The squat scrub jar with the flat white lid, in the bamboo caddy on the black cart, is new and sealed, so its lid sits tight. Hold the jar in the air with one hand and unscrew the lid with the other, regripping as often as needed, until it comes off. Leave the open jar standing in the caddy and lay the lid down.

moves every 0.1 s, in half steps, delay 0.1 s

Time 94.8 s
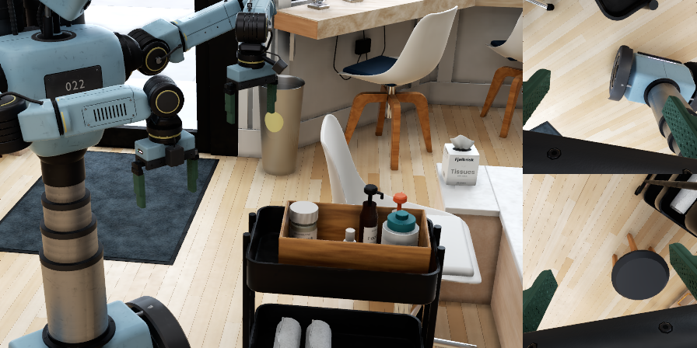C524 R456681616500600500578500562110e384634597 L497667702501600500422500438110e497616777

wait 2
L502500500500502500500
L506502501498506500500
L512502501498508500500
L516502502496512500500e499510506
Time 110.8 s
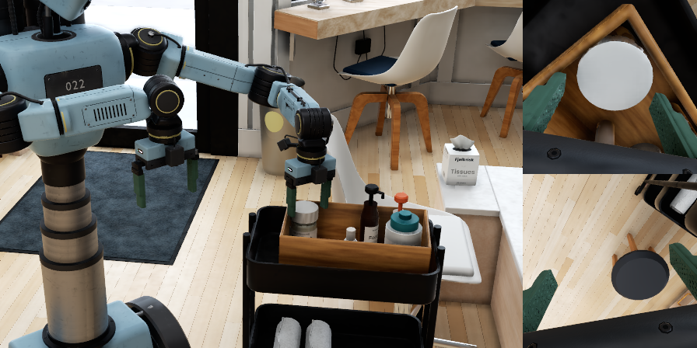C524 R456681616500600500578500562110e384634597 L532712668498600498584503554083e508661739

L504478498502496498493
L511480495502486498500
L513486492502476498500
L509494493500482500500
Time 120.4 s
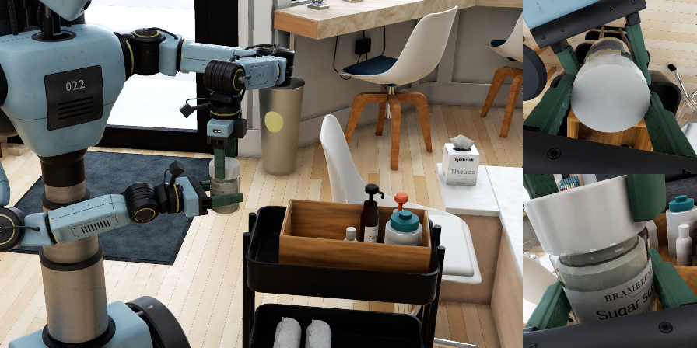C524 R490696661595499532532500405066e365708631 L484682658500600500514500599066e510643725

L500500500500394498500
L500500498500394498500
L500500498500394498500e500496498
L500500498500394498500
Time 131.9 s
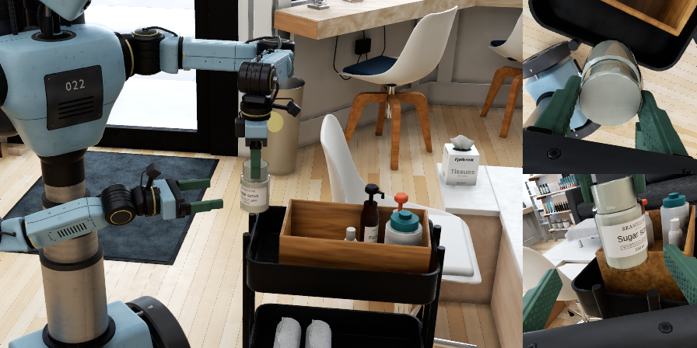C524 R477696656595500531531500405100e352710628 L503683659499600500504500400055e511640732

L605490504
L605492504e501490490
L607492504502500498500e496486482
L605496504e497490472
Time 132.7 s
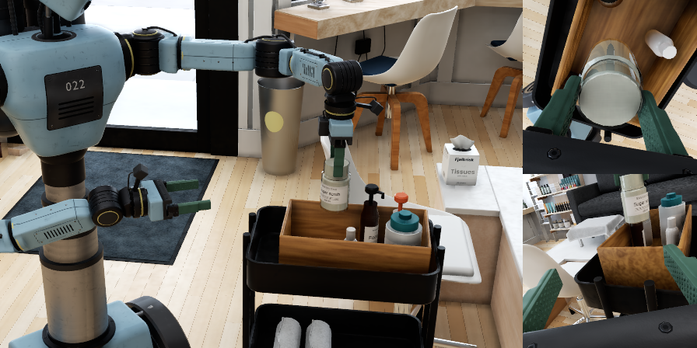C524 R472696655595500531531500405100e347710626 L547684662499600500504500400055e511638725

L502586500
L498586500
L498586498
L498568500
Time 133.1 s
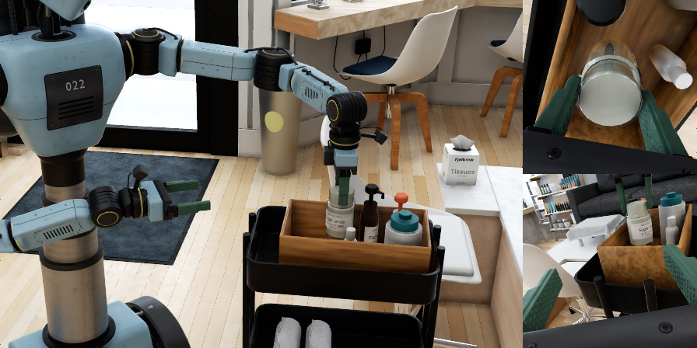C524 R472696655595500532532500405100e347710626 L550702662500600500504500400055e510646724

L498540500
L500518500
L498514498
L498512498
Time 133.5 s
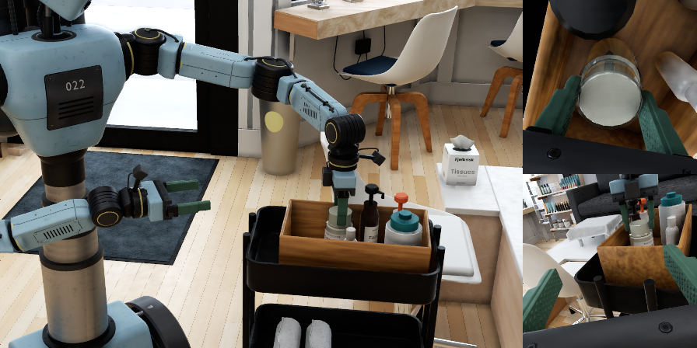C524 R472696655595500532532500405100e347710626 L550713662500600500505500400055e509651723

L500510500
L500506502
hold
hold
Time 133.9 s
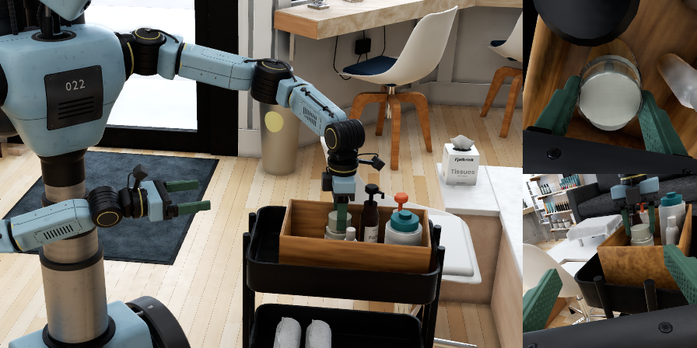C524 R472696655595500532532500405100e347710626 L550716662500600500505500400055e509652723

hold
L500498500500500500513
hold
hold
hold
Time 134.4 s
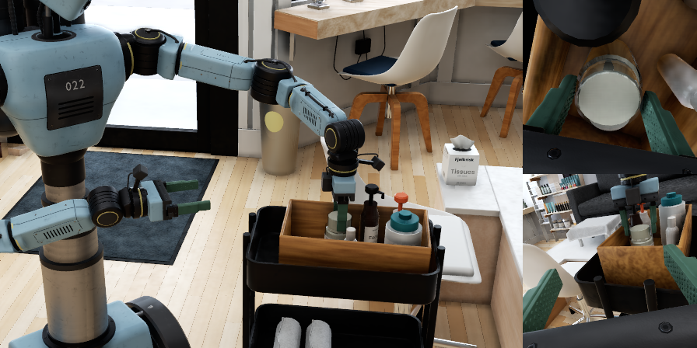C524 R472696655595500532532500405100e347710626 L550716662500600500505500400068e509652723

L500488500
L500464500
L498436500
L496418502e507462511
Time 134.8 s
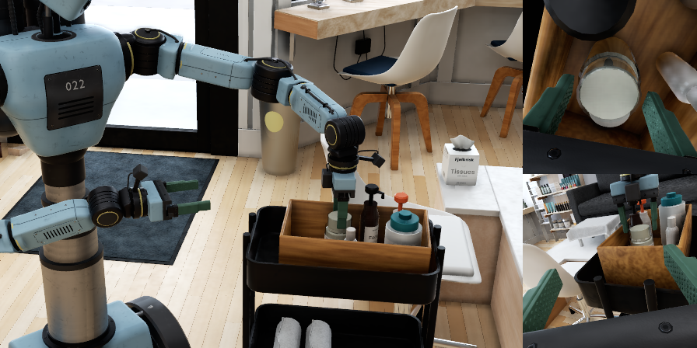C524 R472696655595500532532500405100e347710626 L550713662500600500505500400068e509651723

L487414510e507456525
L472418519
L461430525
L461444525
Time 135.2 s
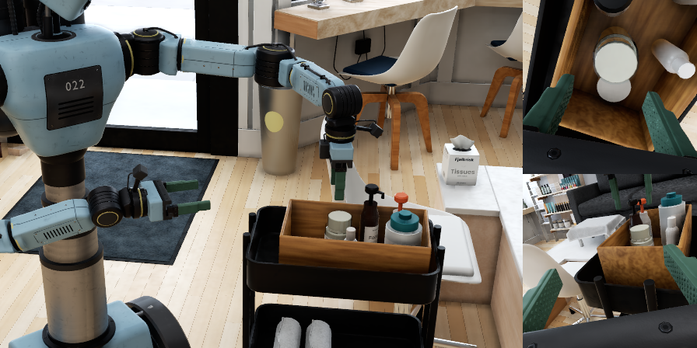C524 R472696655595500532532500405100e347710626 L546695664500600500504500400068e511643729

L472464517
L487484508
hold
L500502500
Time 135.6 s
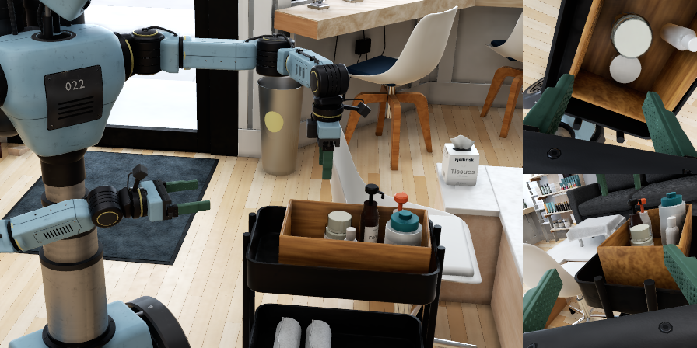C524 R472696655595500532532500405100e346710626 L540686668500600500504500400068e511640736

hold
hold
hold
hold
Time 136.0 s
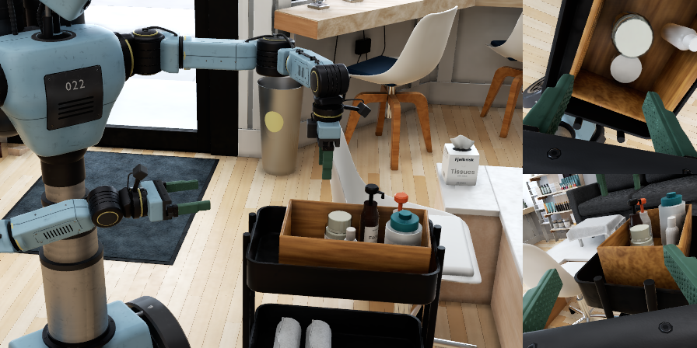C524 R472696655595500532532500405100e347710626 L540686668500600500504500400068e511640736

hold
hold
hold
hold
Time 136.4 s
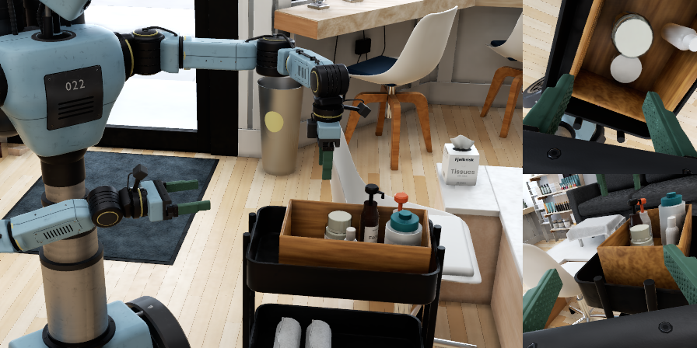C524 R472696655595500532532500405100e347710626 L540686668500600500504500400068e511640735

done
